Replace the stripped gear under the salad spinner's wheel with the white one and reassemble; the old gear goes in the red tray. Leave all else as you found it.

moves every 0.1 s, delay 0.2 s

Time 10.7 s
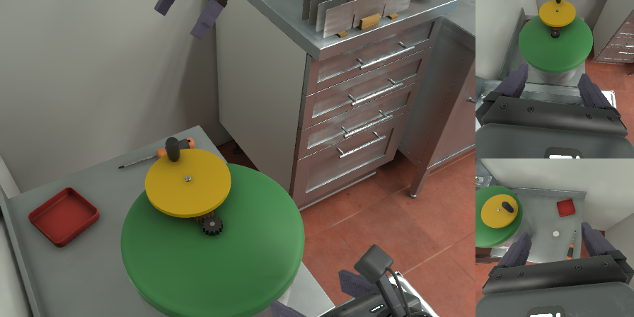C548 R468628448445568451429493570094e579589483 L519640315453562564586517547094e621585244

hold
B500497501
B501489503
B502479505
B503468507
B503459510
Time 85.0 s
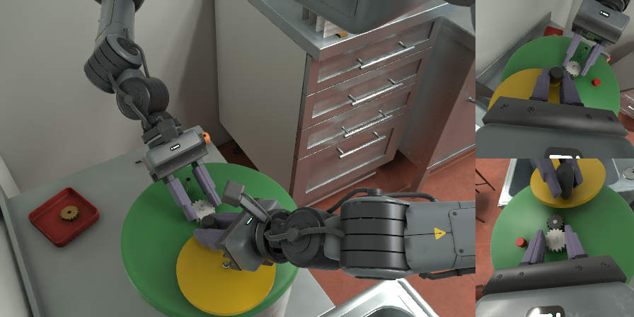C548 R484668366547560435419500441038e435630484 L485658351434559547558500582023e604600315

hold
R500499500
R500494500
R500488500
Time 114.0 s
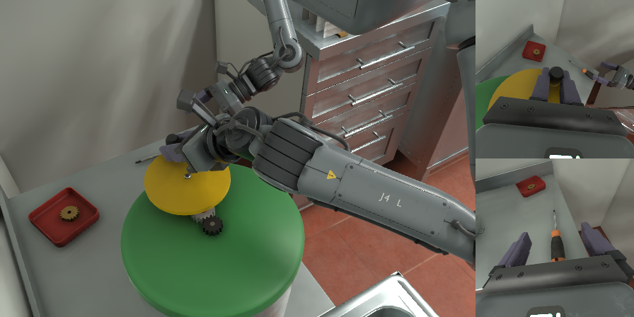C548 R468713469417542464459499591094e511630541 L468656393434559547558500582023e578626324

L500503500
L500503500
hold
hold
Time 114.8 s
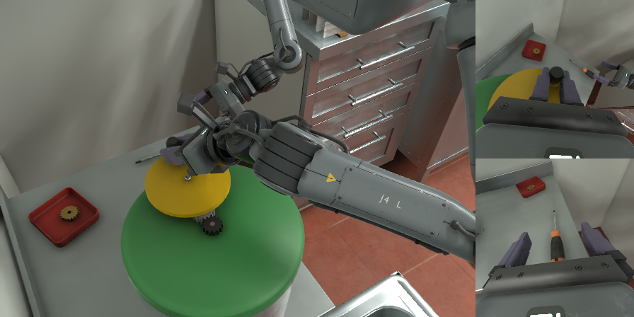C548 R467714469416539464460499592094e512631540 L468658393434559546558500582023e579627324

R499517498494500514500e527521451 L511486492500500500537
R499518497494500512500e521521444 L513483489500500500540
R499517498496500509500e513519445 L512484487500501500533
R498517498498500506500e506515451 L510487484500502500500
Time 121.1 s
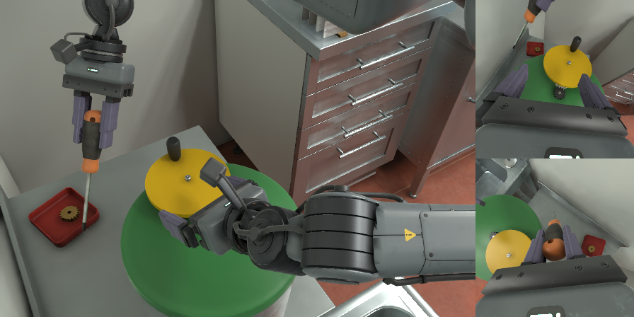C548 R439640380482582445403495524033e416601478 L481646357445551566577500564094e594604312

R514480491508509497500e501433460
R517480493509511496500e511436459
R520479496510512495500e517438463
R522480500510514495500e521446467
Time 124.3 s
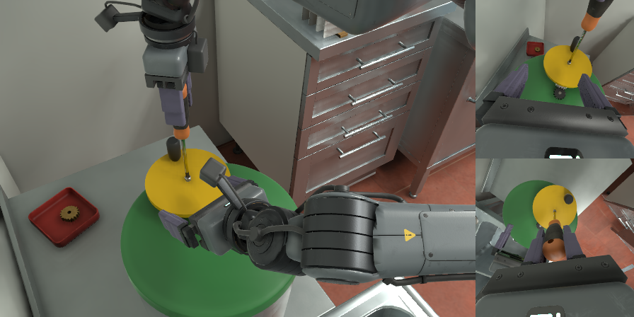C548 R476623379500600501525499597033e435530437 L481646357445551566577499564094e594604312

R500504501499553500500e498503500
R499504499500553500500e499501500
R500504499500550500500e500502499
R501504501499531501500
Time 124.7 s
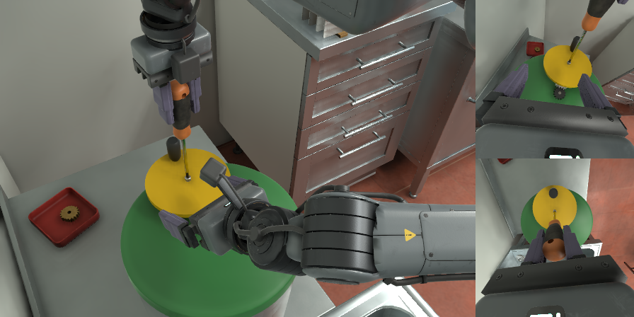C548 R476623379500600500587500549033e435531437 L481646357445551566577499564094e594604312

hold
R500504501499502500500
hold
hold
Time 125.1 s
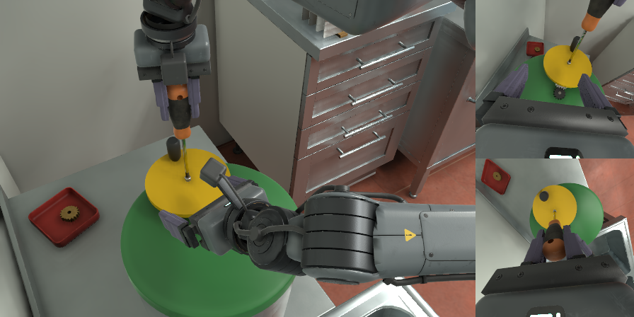C548 R476623379500600500599500513033e435531437 L481646357445551566577499564094e594604312

R500500500
R500497499500496500500
R500496500500475500500
R500497500500453500500
R500499500500444500500e508486502
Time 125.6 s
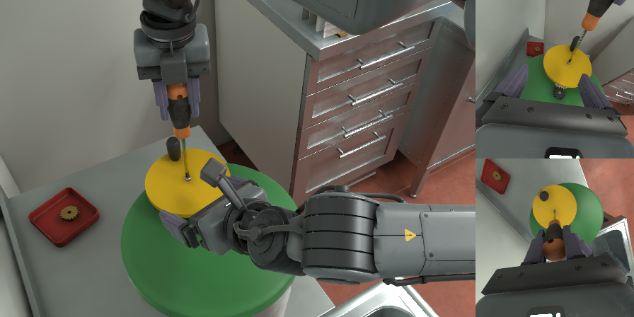C548 R476623379500600500599500515033e435531437 L481647357445551566577499564094e594604312

R500500500500443500500
R500500501500443500500
R500500500500442500500e509487502
R499499499500442500500
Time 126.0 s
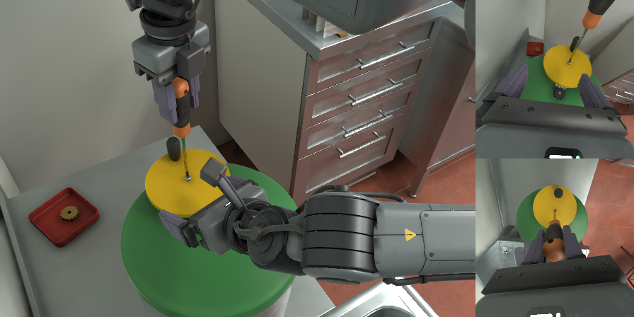C548 R476622379500600500558500581033e438525438 L481646357445551566577499564094e594604312

R499499500500442500500e511486502
R500500500500442500500
R500500500500443500500
R501500500500443500500e512487502
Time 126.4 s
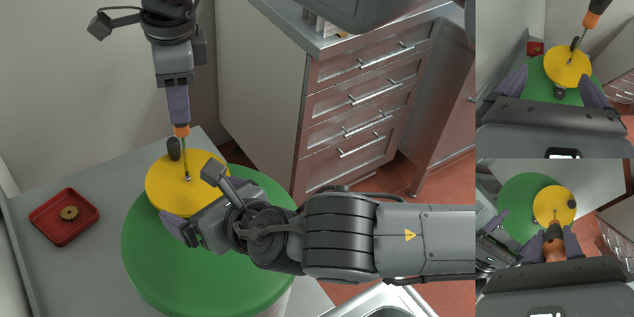C548 R476622379500600500473500596033e442520439 L481646357445551566577499564094e594604312

R500500500500442500500
R500499500500442500500
R499499500500442499500e514488502
R498500500500442499500
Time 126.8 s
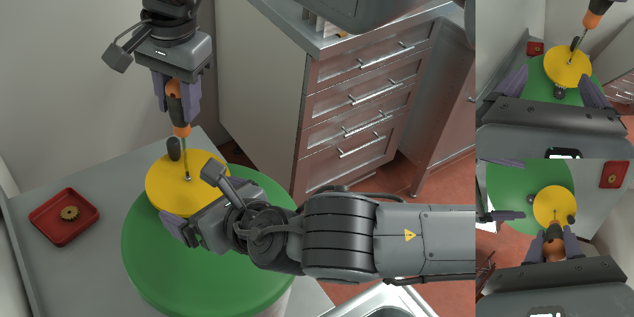C548 R476622379499600500408499539033e447514439 L481646357445551566577499564094e594604312

R500500500500442500500
R501500499500442500500e517489499
R501499499500442500500
R500499500500443500500
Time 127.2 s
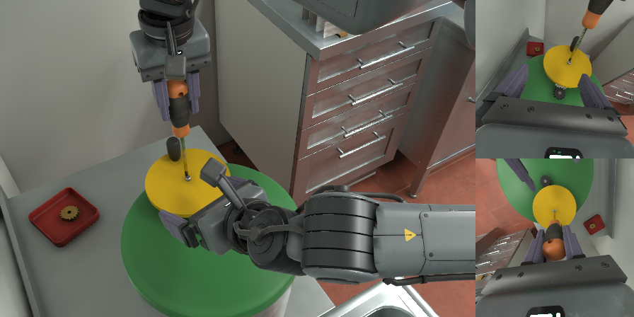C548 R475622380500600500412500453033e453509440 L481646357445551566577499564094e594604312

R500500501500443500500e517491500
R500500501500442500500
R500500500500446500500e508496500
R500500499501467500500
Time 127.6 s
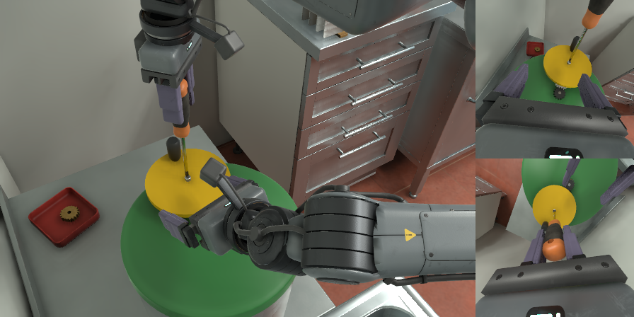C548 R476622379500600500481500402033e461505440 L481646357445551566577499564094e594604312

hold
R500500500500499500500
hold
hold
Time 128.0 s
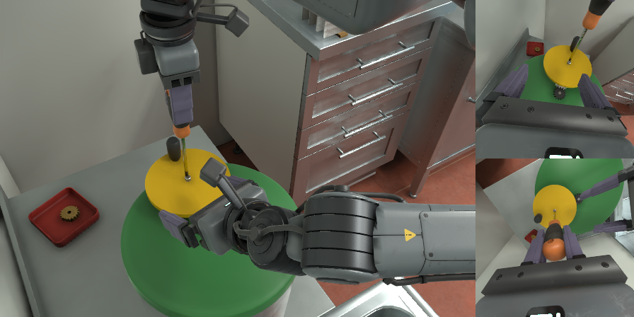C548 R476622379500600501533501406033e464504440 L481646357445551566577499564094e594604312

R500503500
R501506500500504500500
R500505500500524500500
R499504501499546500500
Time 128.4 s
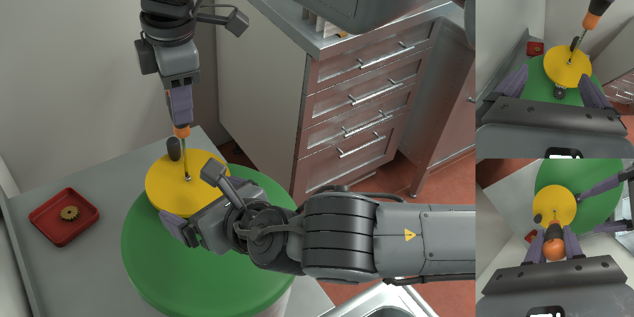C548 R476623379500600500533500405033e463504439 L481646357445551566577499564094e594604312

R499504501499557500500
R499504500500559500500
R499504500500558500500
R501504501499558501500
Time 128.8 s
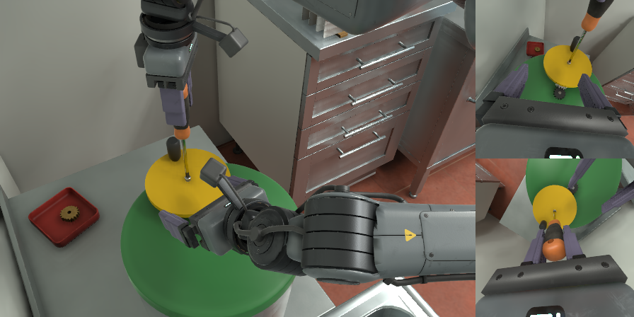C548 R476623379500600500474500403033e457507439 L481646357445551566577499564094e594604312

R501504501499559501500e486512498
R499504500500559500500e487512498
R499504499500559500500e486514498
R499504500500559500500e486514498
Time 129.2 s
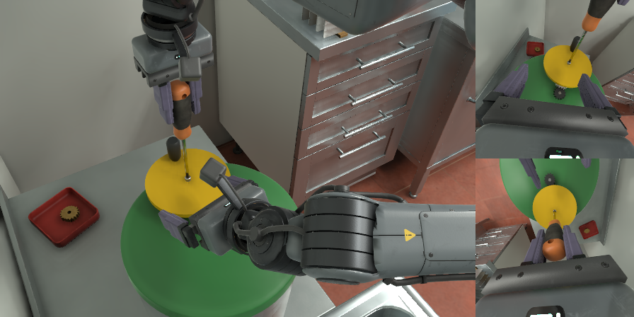C548 R476623379500600500409500459033e450512439 L481646357445551566577499564094e594604312

R499503502499558500500
R501503501499558501500
R501502500500559501500
R500502500500559500500e490514497
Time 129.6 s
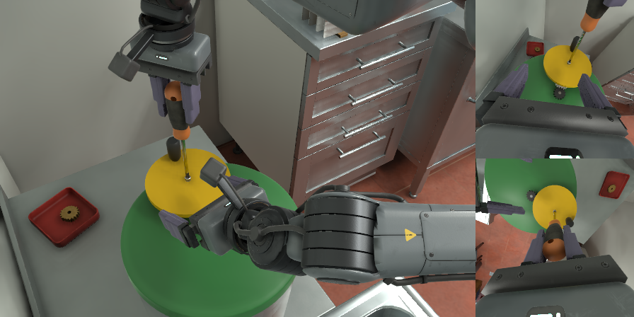C548 R476624379500600500411500546033e444518439 L481646357445551566577500564094e594604312

R499502500500558499500
R500502500500558500500e490513498
R500502500500559500500
R500502499500559500500e492513498
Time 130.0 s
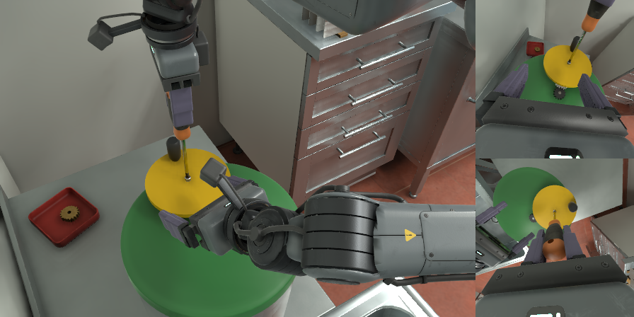C548 R476624380500600500480500598033e439524438 L481646357445551566577499564094e594604312

R500502499500558500500
R500502501499558500500
R500502501499559500500e495507500
R500502499500555500500e501498500
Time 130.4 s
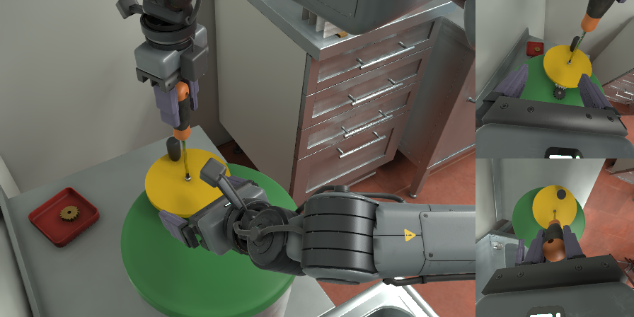C548 R476624379500600501564500577033e436529437 L481646357445551566577499564094e594604312

R500498499500533500500
R500495499500507500500
R500495499500478500500
R500498500500454500500e506488503
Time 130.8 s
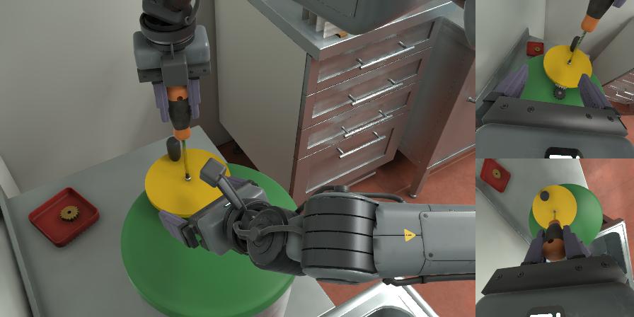C548 R476624379500600501599500515033e435530437 L481647357445552566577499564094e594604312

R501500500500444500500
R500500501500443500500
R500500501500442500500
R500500500500442500500
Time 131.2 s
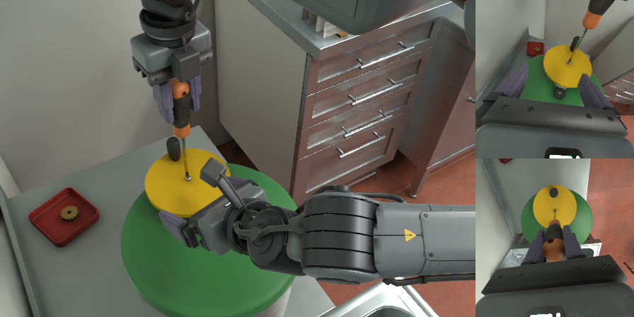C548 R476622379500600501575500566033e438526437 L481646357445551566577499564094e594604312

R500499500500442500500
R498500500500442499500e508488503
R499500500500443499500
R500499499500442500500
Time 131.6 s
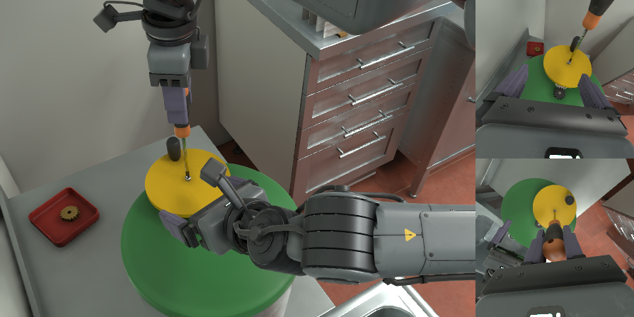C548 R476622380499600500495500600033e441522438 L481646357445551566577499564094e594604312

R500500499500442500500e512487501
R501500500500443500500
R501499500500442500500
R500500500500442500500e513487502
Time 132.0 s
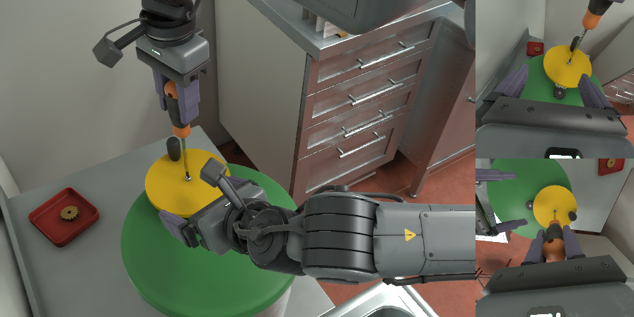C548 R476623379500600500419500559033e445517439 L481646357445551566577499564094e594604312

R499500500500442499500
R499499501500442499500
R500499500500442500500e516488501
R500500499500443500500
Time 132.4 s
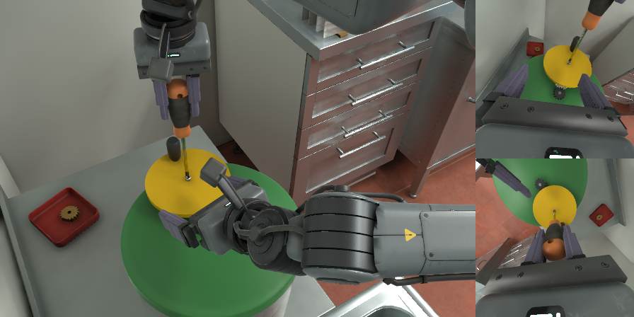C548 R476623379500600500404500473033e451511439 L481646357445551566577499564094e594603312

R501500500500443500500
R501499500500442500500e518490501
R500500501500442500500
R499500500500446499500e518491500
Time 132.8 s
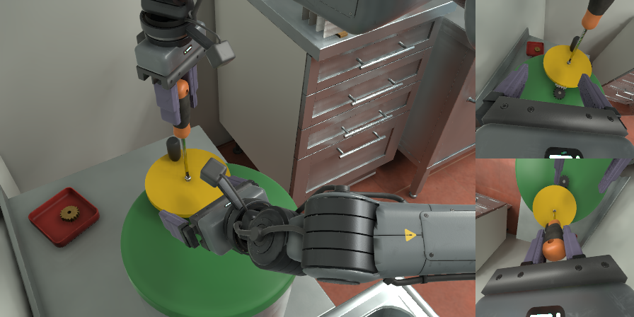C548 R476622379500600500460500408033e458507440 L481646357445551566577499564094e594604312

R499499500500467499500
R500499500500489500500
R500500500
hold
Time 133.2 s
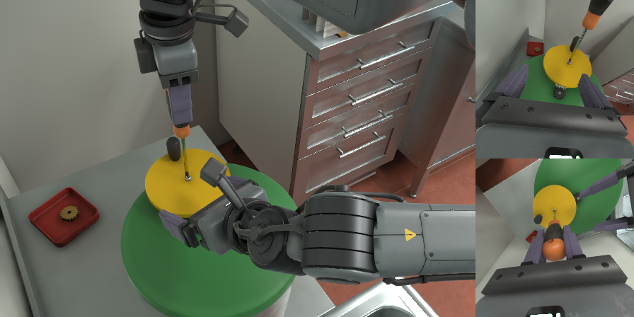C548 R476622379500600500532500405033e465503440 L481646357445551566577499564094e594604312

R500501500
R500504500e495504497
R500507500500504500500e488509496
R500505500500525500500e481512497
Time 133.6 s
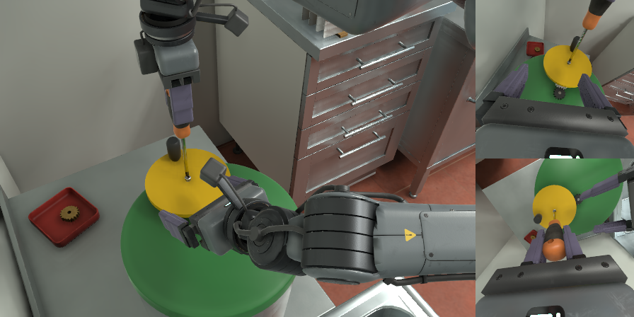C548 R476623379500600500533500406033e465503440 L481646357445551566577499564094e594604312

R499503500500547500500
R499503499500556500500
R501503499500558501500
R501503501499559501500
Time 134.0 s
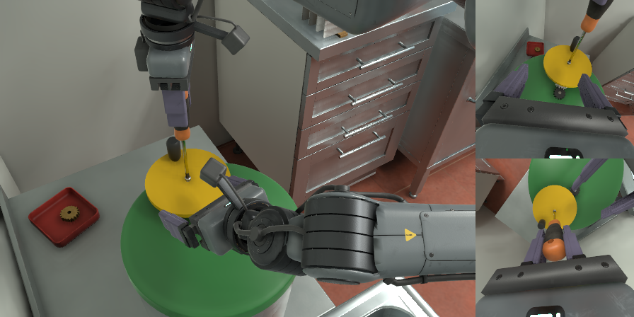C548 R476624379500600501486501401033e458507439 L481646357445552566577499564094e594603312

R499503501499559500500e483512501
R500503501499559500500
R500503501499559500500
R499503500500558500500e486513499
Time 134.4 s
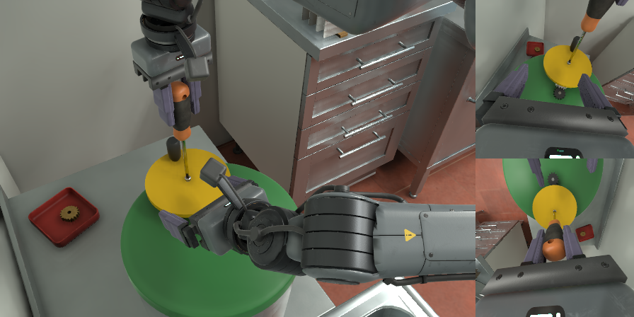C548 R476624379500600501414500449033e451512439 L481646357445551566577499564094e594604312

R500503500500558500500
R501503500500559501500
R500503500500559500500e488513498
R500503501499559500500
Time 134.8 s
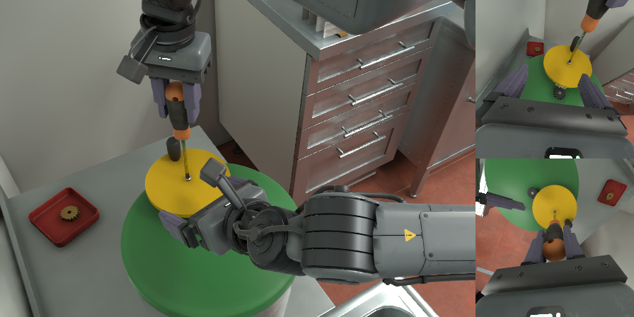C548 R476624379500600501406499535033e445517438 L481646357445551566577499564094e594604312

R500503501499559500500
R500503500500559500500e490514498
R500503500500558500500
R500503500500558500500e495509498
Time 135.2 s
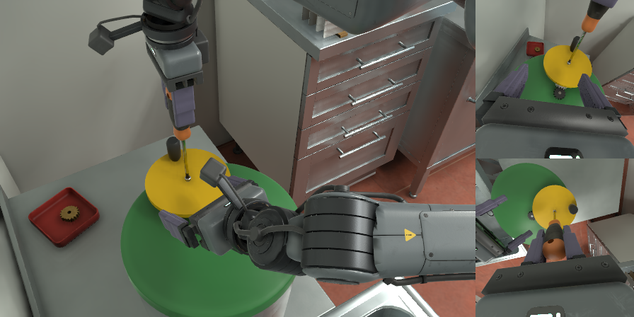C548 R476624380500600500469500595033e440523438 L481646357445551566577499564094e594603312

R500502499500559500500
R500502499500559500500e494511498
R500502501499559500500
R500502501499559500500
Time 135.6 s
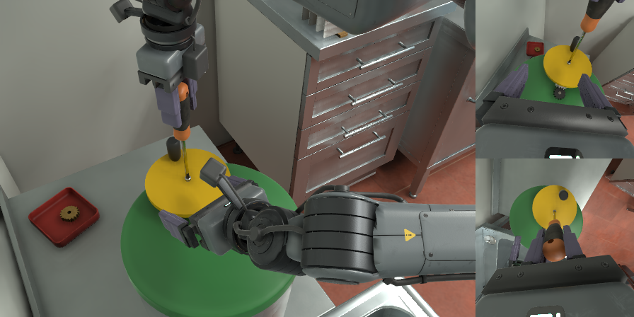C548 R476624379500600501555499584033e437527437 L481646357445551566577499564094e594604312

R500502499500555500500
R500499500500534500500
R500496499500508500500
R500495500500477500500
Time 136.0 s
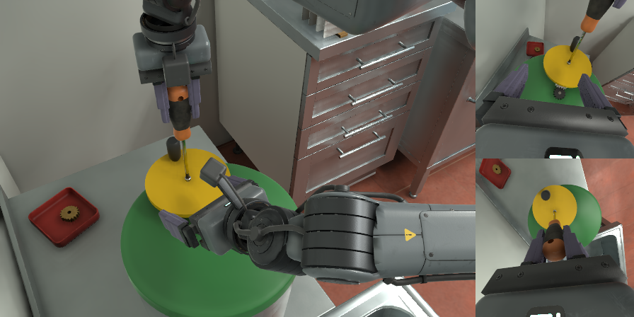C548 R476624379500600501599500517033e434533436 L481646357445552566577499564094e594604312

R500497500500453500500
R500500500500444500500
R501500500500443500500e506488502
R501499500500443500500
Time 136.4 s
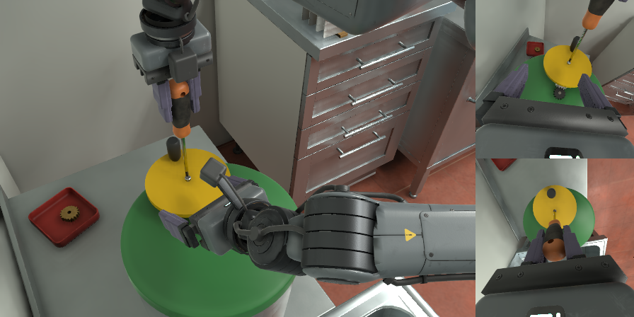C548 R476623379500600500582500558033e434532437 L481646357445551566577499564094e594604312

R500500500500442500500
R500500500500442500500e508487503
R500500500500442500500
R500500501500442500500e509487503
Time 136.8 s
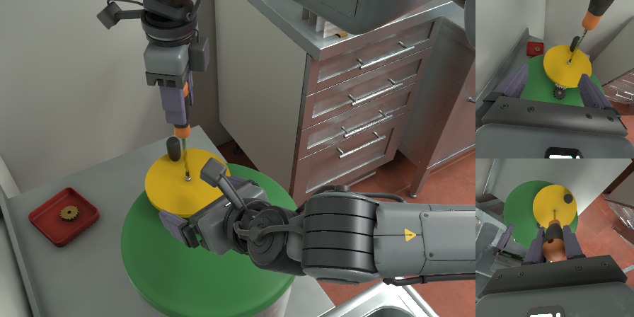C548 R476623379500600500506500600033e437527437 L481646357445551566577499564094e594604312

R498499500500442499500
R498499499500443499500e510487502
R500500499500442500500
R501500499500442500500
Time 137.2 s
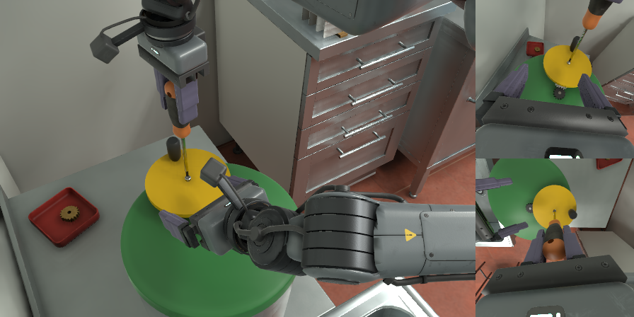C548 R476623380500600500426500567033e441521439 L481646357445551566577499564094e594604312

R501500500500442500500
R500499500500443500500e513486502
R500500500500442500500
R499500500500442499500
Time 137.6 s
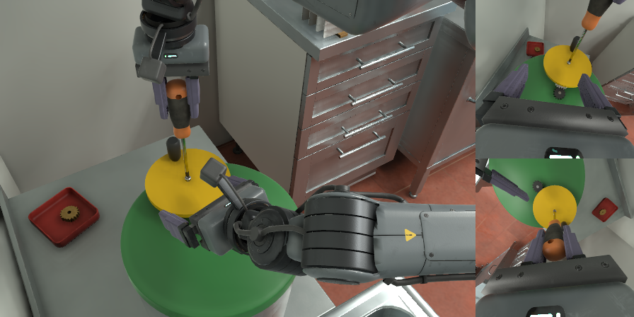C548 R476623379500600500401500484033e446516439 L481646357445551566577499564094e594604312

R499500500500442499500e515488502
R501499500500442500500
R501499500500443500500
R500500500500443500500
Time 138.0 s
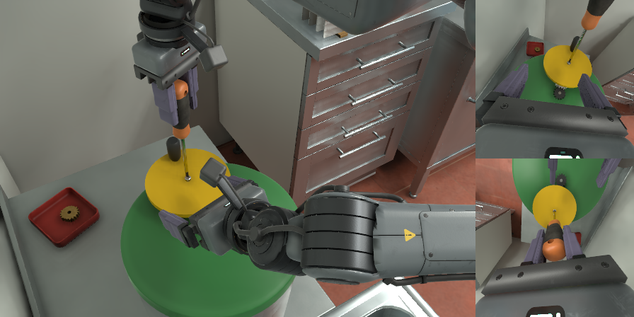C548 R476623379500600500451500413033e452510440 L481646357445551566577499564094e594604312

R500500500500446500500
R500500501500467500500
R501500500500489500500
hold
